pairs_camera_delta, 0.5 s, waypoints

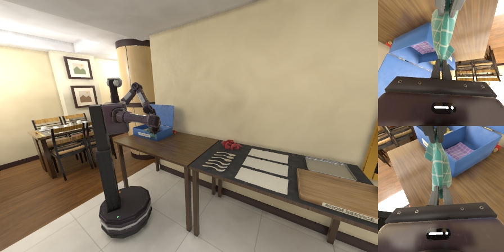R -400 79 1605, -33 38 86, 90 -14 41, 10. L -434 -17 1651, -25 59 76, -90 14 -41, 4. Base. Camera 656, -3 -96 -26

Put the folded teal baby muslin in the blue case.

R: position x=+1 y=+1 z=-2 grip=-5 | L: position x=+1 y=+0 z=-2 rotation rx=+0.1 ry=+0.0 rz=+0.0 grip=+2 | base forward=+0 left=+0 turn_left=+0.0
